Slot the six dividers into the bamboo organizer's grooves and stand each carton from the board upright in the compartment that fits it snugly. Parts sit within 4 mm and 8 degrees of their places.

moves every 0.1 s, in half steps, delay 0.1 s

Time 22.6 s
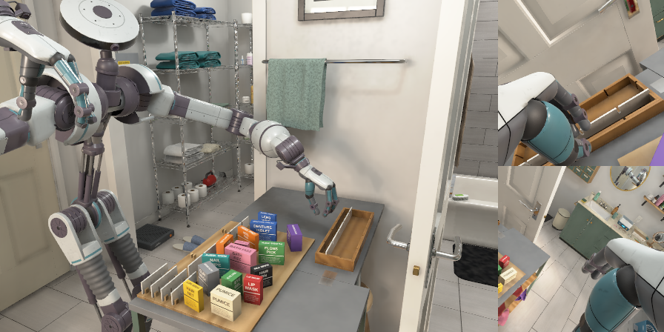C517 R413526416501600500595499469119t521486652i530630654m506630655e315558415 L558639556508599492412511546012t521458653i533426654m509426654e485581680

L381502481503500503500e489514511
L381504479e492516506
L382500477e494516498
L381502479503500503500e493520494
L381502479e495522488
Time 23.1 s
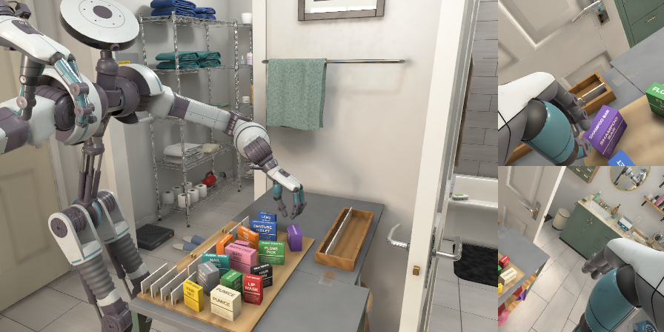C517 R413526416501600500595499469119t521486652i530630654m506630655e315558415 L525638551507600494412509546012t521458653i533426654m509426654e483585682

L381502479503500505500e497524481
L381502479e499528475
L383502480503500503500e500530469
L381504479e501534461
L386504478e500538456
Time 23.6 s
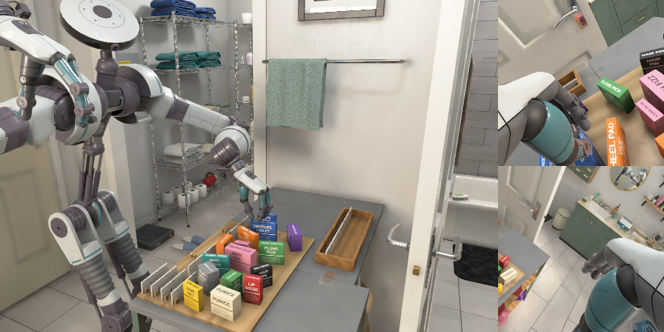C517 R413526416501600500595499469119t521486652i530630654m506630655e315558415 L495639546505600495411507546012t521458653i533426654m509426654e482592676

L395512481501500502500e498540456
L411524484e493540459
L443532488
L474532495502500501500
L496522501
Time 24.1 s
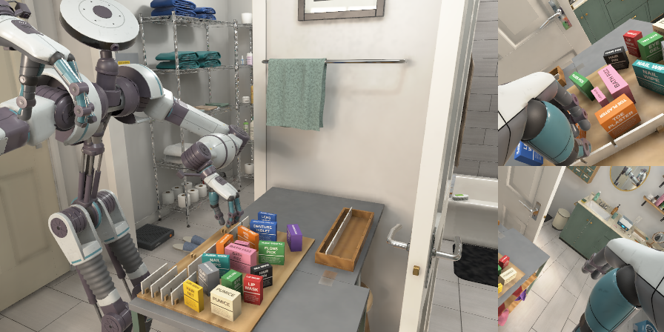C517 R413526416501600500595499469119t521486652i530630654m506630655e315558415 L477643542505600496411506546012t521458653i533426654m509426654e480601669

hold
hold
hold
R500500500 L500506500t500502500i500498500m500498500
L500514500501500502500t500503500i500497500m500497500
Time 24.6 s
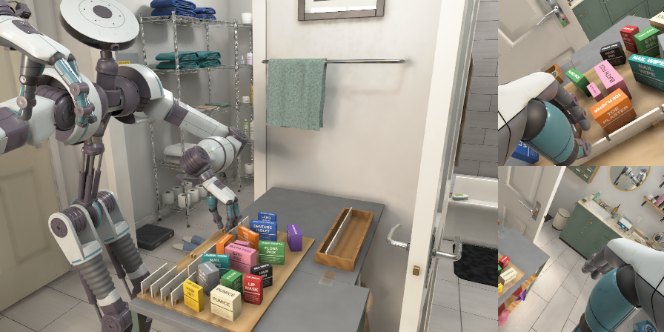C517 R413526416501600500595499469119t521486652i530630654m506630655e315558415 L477646542504600496411506545014t521459653i533425654m509425654e480601669

L500526500m500497500
L500534500
L498542499e488512505
L499544502e490512506
L500534500e493510504
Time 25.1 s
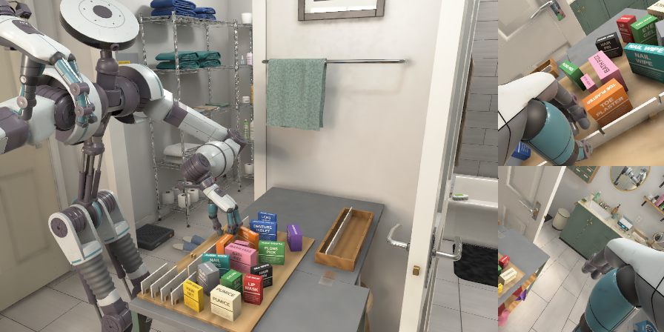C517 R413526416501600500595499469119t521486652i530630654m506630655e315558415 L477655542503600497411504546018t521461653i533423654m509423654e477604670

L499524502e493508504
L501508498e498502501
hold
hold
hold
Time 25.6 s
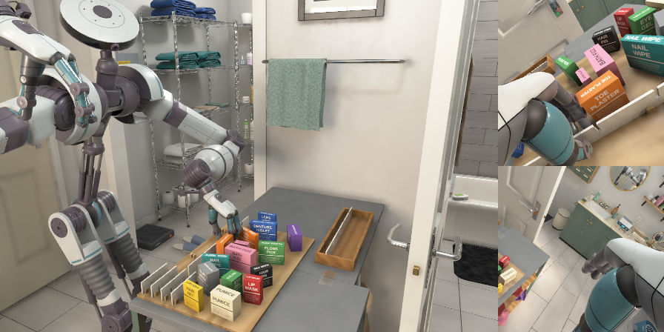C517 R413526416501600500595499469119t521486652i530630654m506630655e315558415 L477657542504600497411505546018t521461653i533423654m509423654e477605670

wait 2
Lt501496500i500503500m500503500
Lt501495500i500504500m500505500
Lt500495500i500505500m500505500
Lt500496500i500505500m500505500
Lt500496500i500505500m500505500
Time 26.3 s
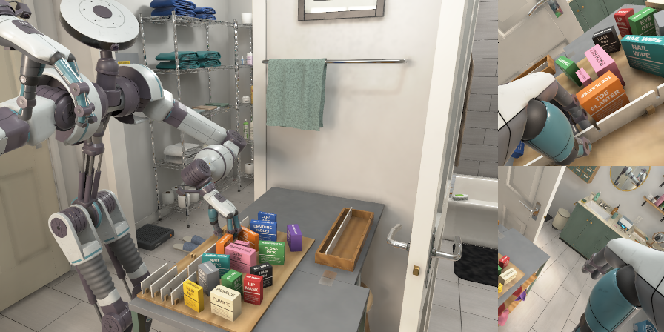C517 R413526416501600500595499469119t521486652i530630654m506630655e315558415 L477657542504600497411505546005t521455653i533429655m509429655e477605670

Lt500496500i500505500m500505500
Lt500496500i500505500m500505500
Lt500498499i500501499m500501499
Lt501493497i499502498m500502498
Lt501489496i499503498m500503497
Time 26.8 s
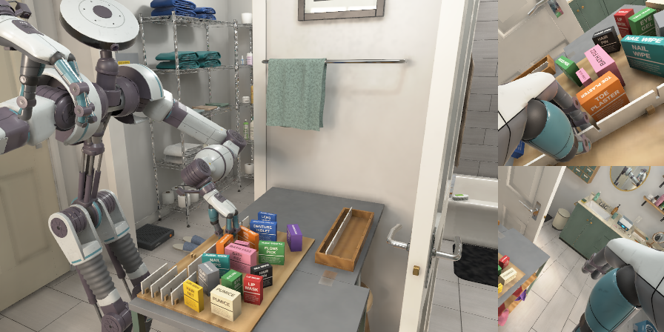C517 R413526416501600500595499469119t521486652i530630654m506630655e315558415 L477657542503600497411504546000t522453653i533432654m509432654e477605670

L500492500
L500476500i499504499m499504498
L500450500
L500426500e521472491
L514412502e529460493
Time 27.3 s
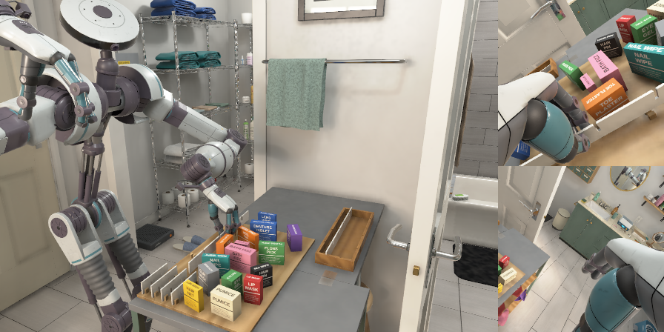C517 R413525416501600500595499469119t521486652i530630654m506630655e315558415 L477646542504600497411505546000t521452653i533432654m509432654e479602669

L538412504e531450500
L568430509501500502500e525448513
L597452510e518448524
L613476513501498504500e511456528
L617490514503498505500e508462525
